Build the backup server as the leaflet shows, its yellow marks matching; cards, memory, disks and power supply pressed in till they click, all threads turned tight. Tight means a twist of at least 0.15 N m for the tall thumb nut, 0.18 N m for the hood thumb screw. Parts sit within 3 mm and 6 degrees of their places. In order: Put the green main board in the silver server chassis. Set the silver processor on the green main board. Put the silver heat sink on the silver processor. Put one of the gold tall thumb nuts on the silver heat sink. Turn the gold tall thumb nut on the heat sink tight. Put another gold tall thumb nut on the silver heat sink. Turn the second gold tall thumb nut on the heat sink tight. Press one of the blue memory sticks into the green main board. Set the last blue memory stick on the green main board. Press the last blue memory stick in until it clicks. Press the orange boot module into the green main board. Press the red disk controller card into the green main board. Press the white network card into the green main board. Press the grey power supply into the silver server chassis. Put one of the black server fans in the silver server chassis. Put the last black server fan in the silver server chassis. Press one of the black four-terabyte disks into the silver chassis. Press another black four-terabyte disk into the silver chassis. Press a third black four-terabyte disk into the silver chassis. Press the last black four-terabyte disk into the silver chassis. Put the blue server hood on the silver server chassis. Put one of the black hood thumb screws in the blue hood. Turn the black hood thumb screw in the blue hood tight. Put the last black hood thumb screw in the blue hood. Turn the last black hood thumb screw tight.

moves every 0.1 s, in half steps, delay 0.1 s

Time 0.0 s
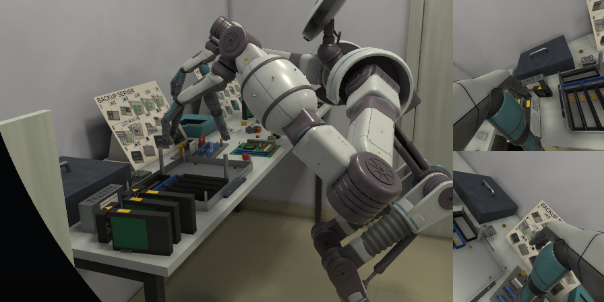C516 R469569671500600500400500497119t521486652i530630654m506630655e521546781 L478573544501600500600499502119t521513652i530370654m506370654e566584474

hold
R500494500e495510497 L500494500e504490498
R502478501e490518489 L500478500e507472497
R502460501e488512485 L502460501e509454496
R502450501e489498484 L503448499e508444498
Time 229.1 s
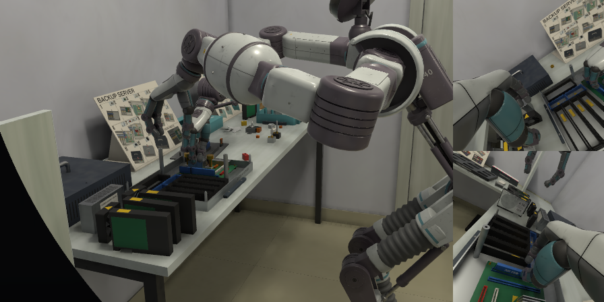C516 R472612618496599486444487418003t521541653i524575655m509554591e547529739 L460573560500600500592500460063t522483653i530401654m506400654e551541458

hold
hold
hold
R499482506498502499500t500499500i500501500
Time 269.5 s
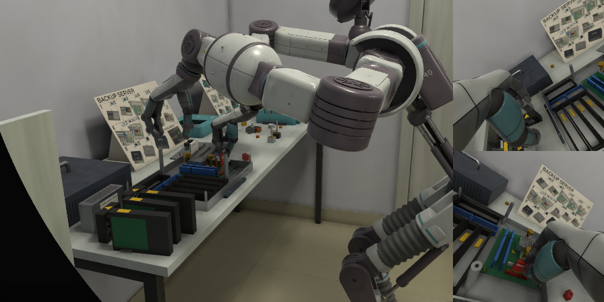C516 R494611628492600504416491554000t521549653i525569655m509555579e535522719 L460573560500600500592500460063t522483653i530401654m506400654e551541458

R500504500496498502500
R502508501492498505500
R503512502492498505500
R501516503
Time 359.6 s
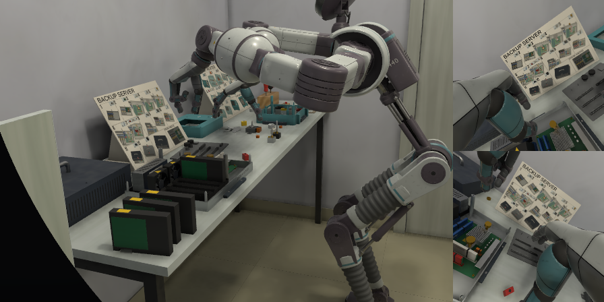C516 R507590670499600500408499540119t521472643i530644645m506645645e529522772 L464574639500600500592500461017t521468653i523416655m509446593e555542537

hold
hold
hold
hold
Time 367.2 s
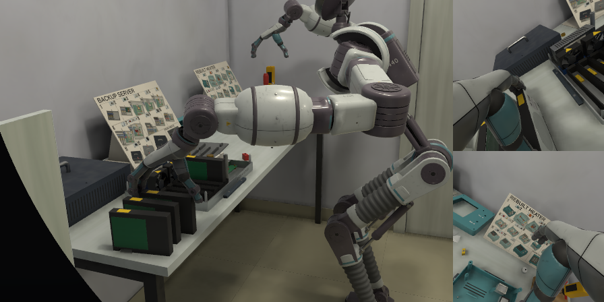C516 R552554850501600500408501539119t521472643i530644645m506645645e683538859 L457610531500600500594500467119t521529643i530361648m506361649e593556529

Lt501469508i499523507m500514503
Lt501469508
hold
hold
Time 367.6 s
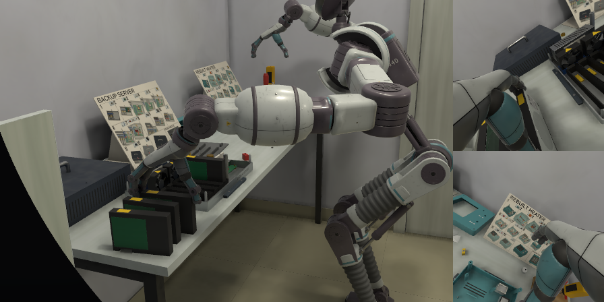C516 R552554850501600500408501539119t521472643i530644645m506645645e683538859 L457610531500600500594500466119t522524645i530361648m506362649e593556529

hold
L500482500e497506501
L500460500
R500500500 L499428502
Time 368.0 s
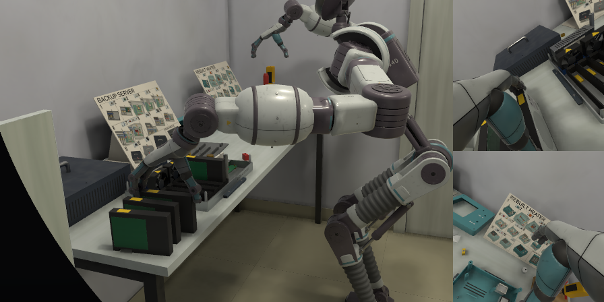C516 R552554850501600500408501539119t521472643i530644645m506645645e683538859 L457608531501600500594500466119t523524646i530361648m506362650e593557530

L503404511t499472506
L506402539500502500500i497526507m502505501e496492500
L512420567t499474506m502501501e500500500
L515444589500504500500t500476506i497524507
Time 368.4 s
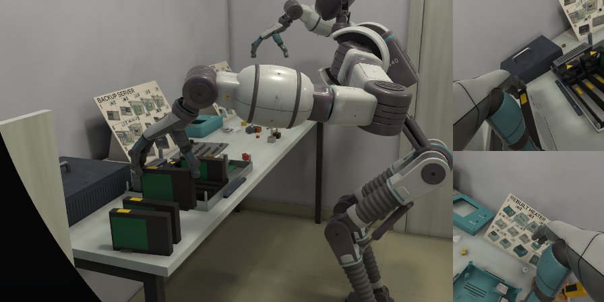C516 R552554850501600500408501539119t521472643i530644645m506645645e683538859 L458591536500600500594500466119t521521647i532359648m504372652e592555529

L517460601500504500500t500478505i496523507m503501501
L519474609501506498500t501481504i496522506m503500500e503498499
L519482609503506499500t501485503i496521506m503500500e500502500
L519498606t500490502i495520507m503500500e504504500
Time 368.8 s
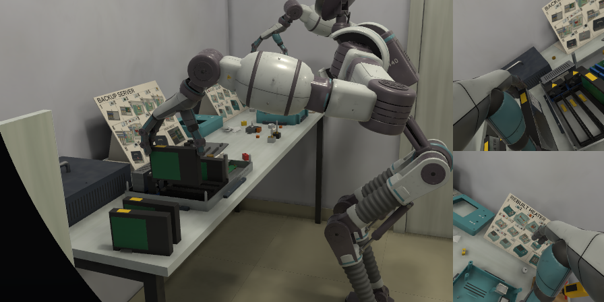C516 R552554850501600500408501539119t521472643i530644645m506645645e683538859 L462584557500600499593499463119t521519648i532357647m505369652e594554529

L517514598502504501500t499492501i495520506e504500500
Re503500499 L512540564t499493501m503500500e507500500
L508562529t499494501i495520507e510500499
L503558507t498492501i495521507e510502499
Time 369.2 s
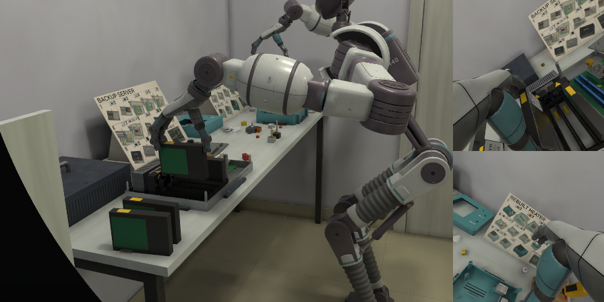C516 R552554850501600500408501539119t521472643i530644645m506645645e683537859 L465590574500600500592500461119t522520648i532357647m505369652e595555529

L500540500t499489502i495525508m503501500e507502500
L501518498i495524507e502504501
Li495523507m504501500
Li495522507
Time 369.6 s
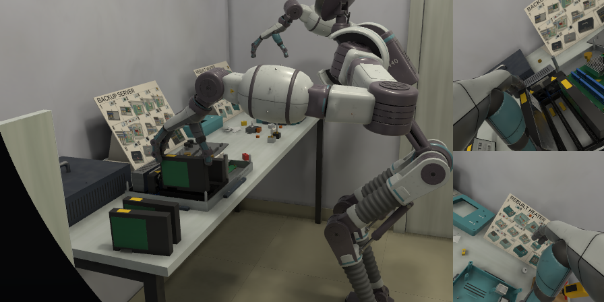C516 R552554850501600500408501539119t521472643i530644645m506645645e683538859 L465598574500600500592500461119t522520648i532358647m505370652e596555529

hold
hold
L502498497501498503500i494524507
L504498493500496504500
L504500493499496506500
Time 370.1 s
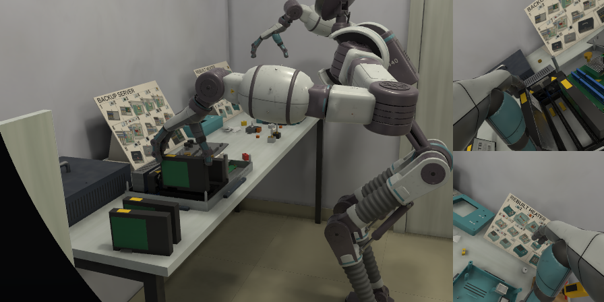C516 R552554850501600500408501539119t521472643i530644645m506645645e683538859 L465598574499600501592501461119t522520648i532357647m505370652e597555529

L503502495499498506500
L502508497
L500510500
L502510501
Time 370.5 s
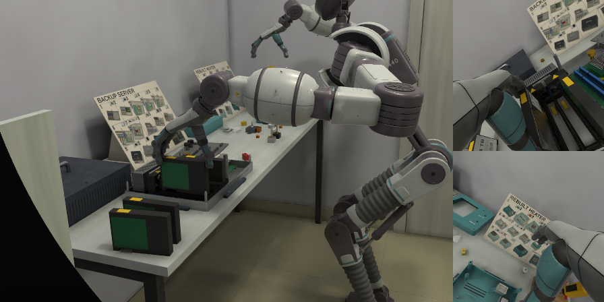C516 R552554850501600500408501539119t521472643i530644645m506645645e683538859 L466599572496600500593504463119t522520648i532358647m505370652e600556529

L502508501
Lt499490502i494524507m505500500
hold
hold
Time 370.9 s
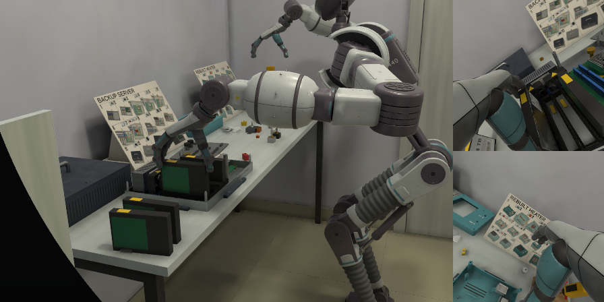C516 R552554850501600500408501539119t521472643i530644645m506645645e683538859 L466602572496600500593504463119t522520648i532358647m505370652e600556529

hold
hold
Lt498491502i493525507m505500500
hold
L502494501
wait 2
L500506500t498492501m506499500
L500518500e502508501
L500524500
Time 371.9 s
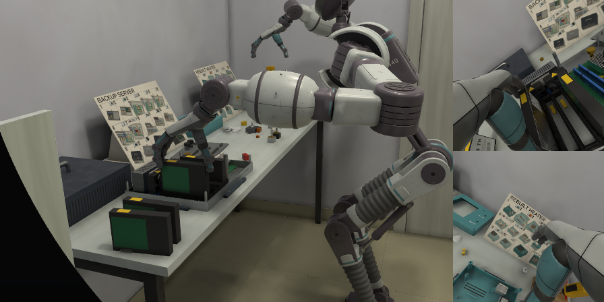C516 R552554850501600500408501539119t521472643i530644645m506645645e683538859 L466602572496600500593504463119t522520648i531358647m505370652e600556529

L502524501i494526507
L502520501500500500500t498490502i494527507m506500499
L502514501
L502514501t498489502
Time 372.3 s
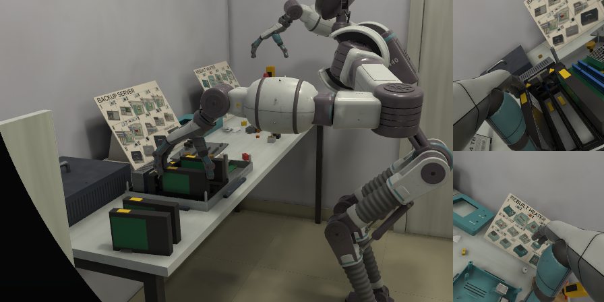C516 R552554850501600500408501539119t521472643i530644645m506645645e683537859 L466607572496600500593504464119t522521647i531359647m506370652e600557529

L500520500t498487503i494528507m506500500
L499524497t498486504i494531508m506501501
L499530497t498485504
Lt501479505i499523507m500503501
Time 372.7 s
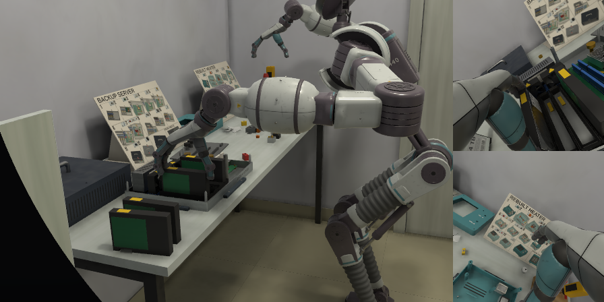C516 R552554851501600500408501539119t521472643i530644645m506645645e683537859 L466608573495600500593505464119t521521647i531359647m506371651e600556529

Lt501479505i499522507
L501520498t501481504i498522507m501502500
L500510500t501483504i498522507
L498502499t501485503i498521507m502501500e502508501
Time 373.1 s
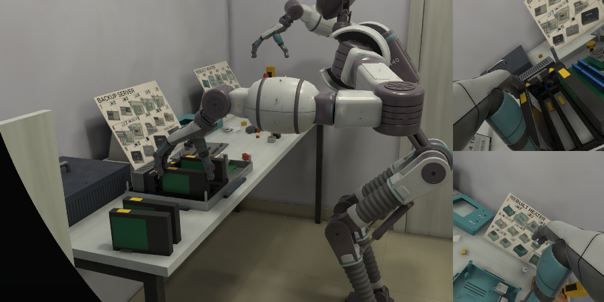C516 R552554851501600500408501539119t521472643i530644645m506645645e683537859 L466608573496600500593504464119t521520648i531357647m504371652e600556529

L498496499t501486503
L500496500i498520507m501500500
L499496502t499487502
Lm501500500
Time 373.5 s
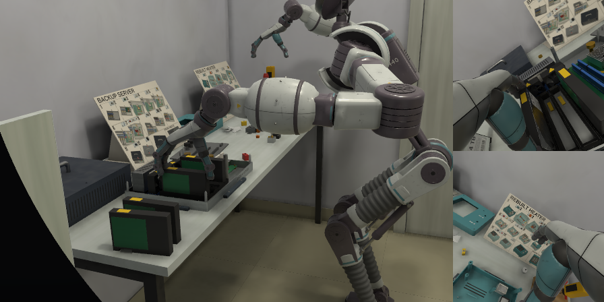C516 R552554850501600500408501539119t521472643i530644645m506645645e683537859 L466607572496600500593504464119t522519648i532357647m504370652e601557529

Lt499488502i497519506
L500496500t498489502
hold
hold
hold
L500496500
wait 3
Lt497489502
L500500500t499494502i499509504m501500500
Lt500501500i500499500m500499500
hold
Lt500501499i500500499m500499499
Li500500499m500498499
Lt498501498m500497498
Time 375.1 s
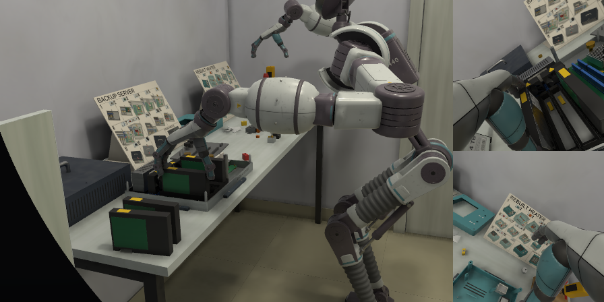C516 R552554850501600500408501539119t521472643i530644645m506645645e683537859 L466607572496600500593504464119t522521648i532354646m504370652e601557529

Lt500505496i499496496m500492495
Lt500507495i498498497m501487493
Lt498506497i498500499m502486493
Lt499502499i499503502m502492497
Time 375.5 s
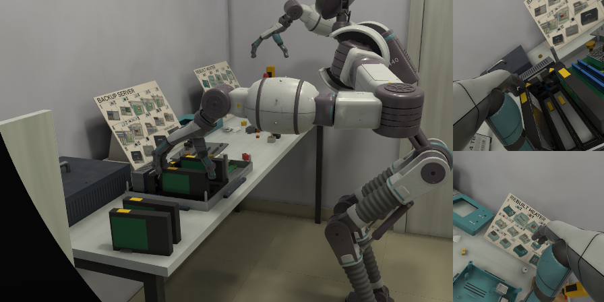C516 R552554850501600500408501539119t521472643i530644645m506645645e683537859 L466607572496600500593504464119t522526644i531352642m504362647e601557529

L500492500m501498501
L499482502t501500500m500501502
L499470502
L499464502
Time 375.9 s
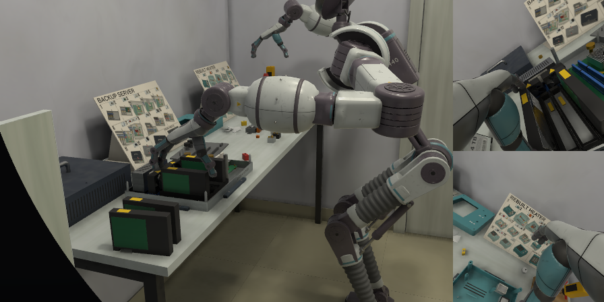C516 R552554850501600500408501539119t521472643i530644645m506645645e683537859 L466606572496600500593504463119t521528643i530355644m506354645e601557529

L500464500e497504501
L500468500
L498480499
L500492500
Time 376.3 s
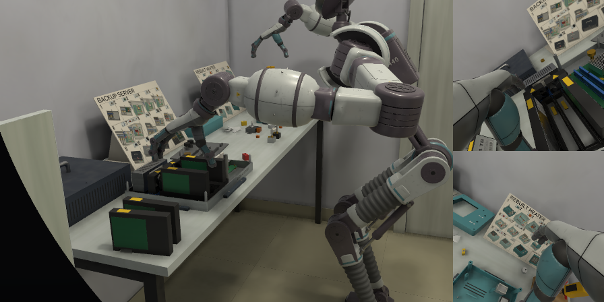C516 R552554850501600500408501539119t521472643i530644645m506645645e683537859 L466598572496600500593504463119t522528643i530355644m506355645e600557529

hold
hold
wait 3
L498502499
hold
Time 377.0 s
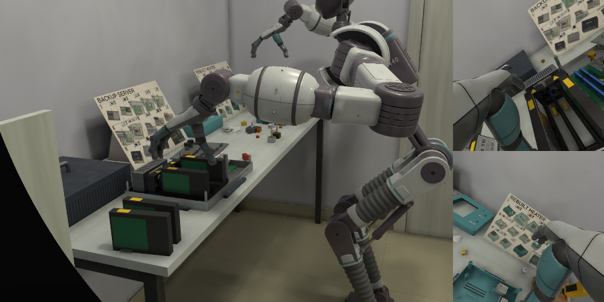C516 R552554850501600500408501539119t521472643i530644645m506645645e683537859 L466597572496600500593504463119t522528643i530355644m506355645e600556529

hold
L499500497t500501500
L495500482t500505498i500496497m500496497
L488500459501498498500
L480500433501496498500e493502500
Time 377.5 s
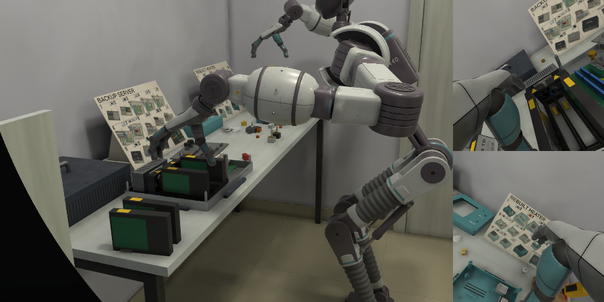C516 R552554850501600500408501539119t521472643i530644645m506645645e683537859 L465598571496600500593504463119t521530642i530355644m506354645e600556529

L474500413501496498500e486502500
L471500399499496497500e483504501
L469500395499496497500e476500501
L469500395498496499500e471494501
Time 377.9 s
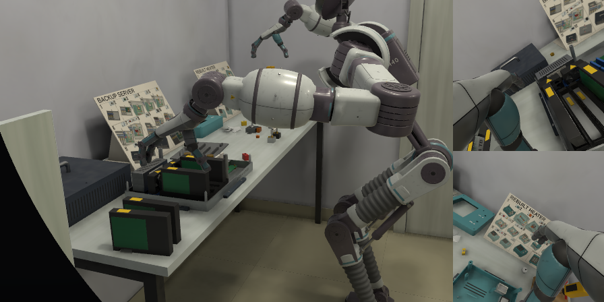C516 R552554850501600500408501539119t521472643i530644645m506645645e683537859 L460598554498600501594503466119t522533641i530351641m506351642e597556529

L470502394498494499500e467488500
L469498395498494499500e463492503
L467498394498496499500e453488504
L467500394498496499500e447486505
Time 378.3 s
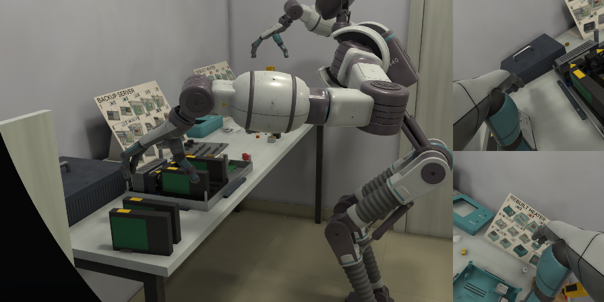C516 R552554850501600500408501539119t521472643i530644645m506645645e683537859 L453597532499600501595501469119t522533641i530351641m506351642e590555530

L470502397497494498500e445482505
L471500406497494498500e445484508
L476500421
L484510447498498499500
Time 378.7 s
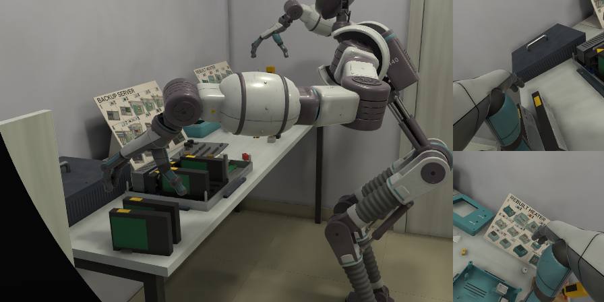C516 R552554850501600500408501539119t521472643i530644645m506645645e683537859 L447597511500600501596500472119t522533641i530351641m506351642e578552531

L490516470
L495512485
L499504494
hold
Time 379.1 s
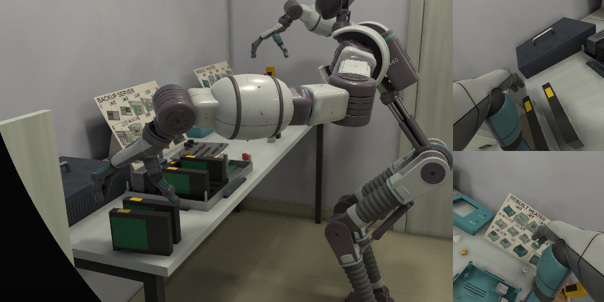C516 R552554850501600500408501539119t521472643i530644645m506645645e683537859 L444600503501600501596499472119t522533641i530351641m506351642e573550532

hold
L502514501500498500500
L502528501499496502500
L500536500
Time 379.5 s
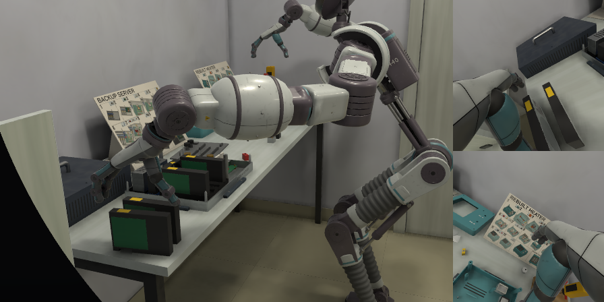C516 R552554850501600500408501539119t521472643i530644645m506645645e683537859 L444600503501600500596499473119t522533641i530351641m506351642e573550532

L500536500
L500534500
L501526498
L501514498
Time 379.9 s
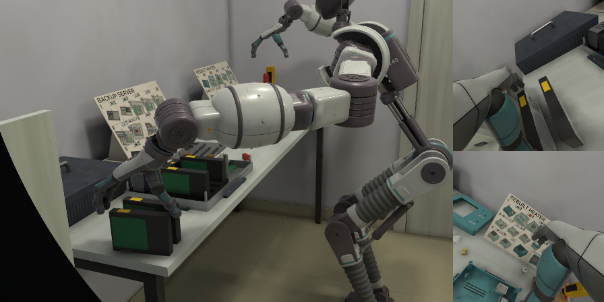C516 R552554850501600500408501539119t521472643i530644645m506645645e683537859 L444608503500600500597500474119t522533641i530351641m506351642e574551532

hold
L500500500
hold
Lt500498501i499503502m500502502
Lt500494503i499507505m500506504
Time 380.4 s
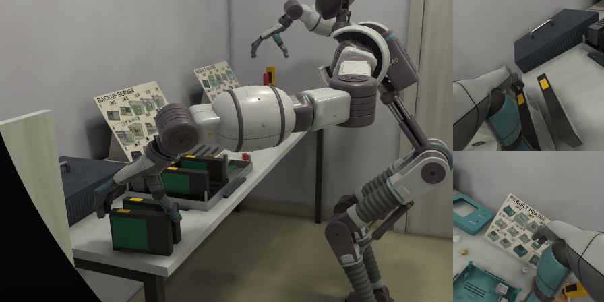C516 R552554850501600500408501539119t521472643i530644645m506645645e683537859 L444610503500600500597500474119t522533641i530351641m506351642e574551532

Lt500491505i500510507m500509506
Lt500490506i500508506m500511507
Lt500501500i500506504m500505504
Lt500504497i500501500
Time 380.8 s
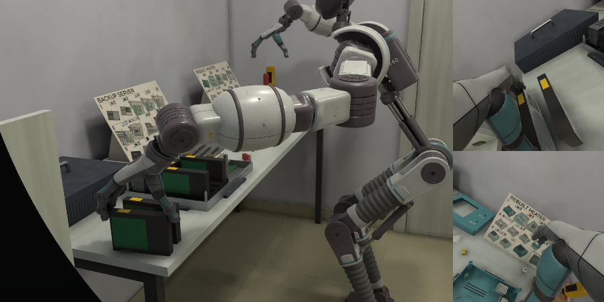C516 R552554850501600500408501539119t521472643i530644645m506645645e683537859 L445609503500600500597500474119t521528644i530358647m506360649e574551532

Lt500493502i500511504m500503500
Lt501479507i500518505m500508500
Lt501469510i500525507m500511501
Lm500511501
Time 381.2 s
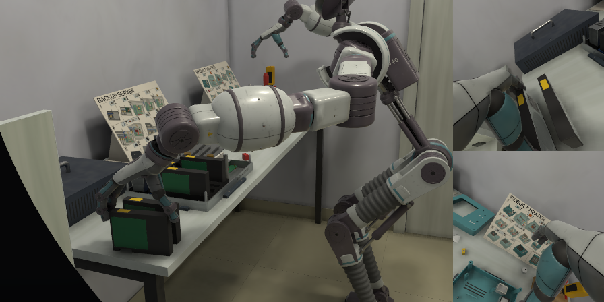C516 R552554850501600500408501539119t521472643i530644645m506645645e683537859 L444610503500600500597500474119t522527644i530362648m506363649e574551532

Lt501471508i499526507m500513503
hold
hold
hold
L502482501
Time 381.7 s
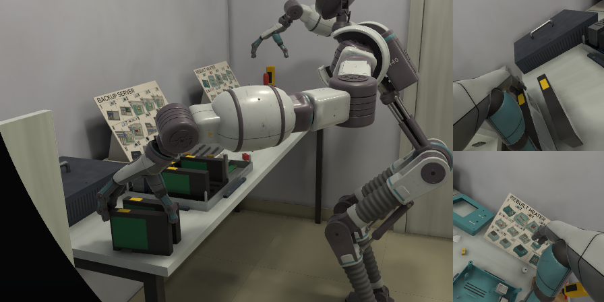C516 R552554850501600500408501539119t521472643i530644645m506645645e683537859 L444609503500600500597500474119t522525645i530362648m506363650e574551532

L502458501e503502499
L499426502t498473507i499527508m500514503e496498500
L498400503e490492501
L500386507e490486501
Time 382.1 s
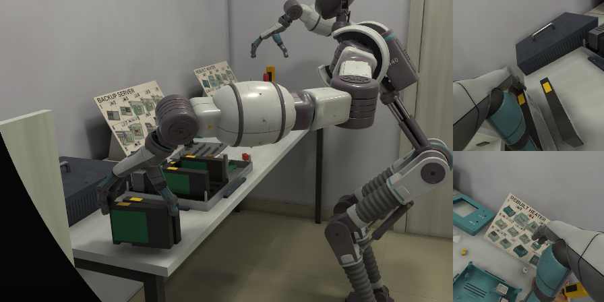C516 R552554850501600500408501539119t521472643i530644645m506645645e683537859 L445603503500600500597500474119t523525646i530361648m506363650e574551532

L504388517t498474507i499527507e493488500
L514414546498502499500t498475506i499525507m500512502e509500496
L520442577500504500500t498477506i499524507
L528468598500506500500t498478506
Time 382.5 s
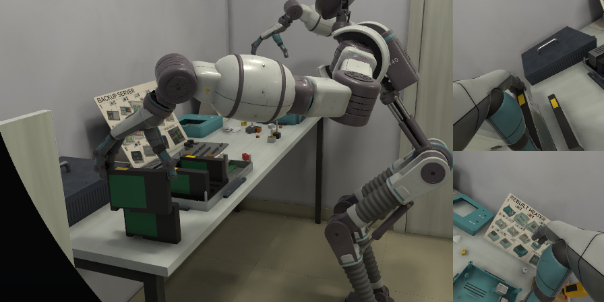C516 R552554850501600500408501539119t521472643i530644645m506645645e683537859 L446582507500600499597500474119t522525645i530361649m506363651e574549532

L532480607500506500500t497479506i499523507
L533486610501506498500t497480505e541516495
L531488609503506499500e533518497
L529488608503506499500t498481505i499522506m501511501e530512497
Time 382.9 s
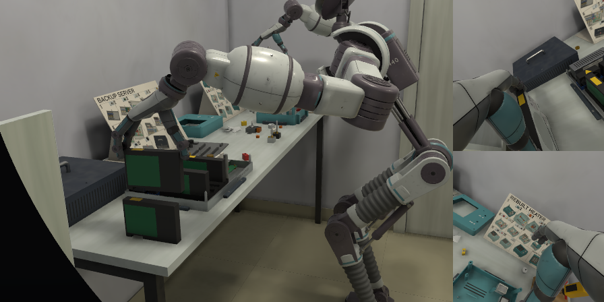C516 R552554850501600500408501539119t521472643i530644645m506645645e683537859 L452578528500600498596500470119t522525645i530361649m506363651e584552530

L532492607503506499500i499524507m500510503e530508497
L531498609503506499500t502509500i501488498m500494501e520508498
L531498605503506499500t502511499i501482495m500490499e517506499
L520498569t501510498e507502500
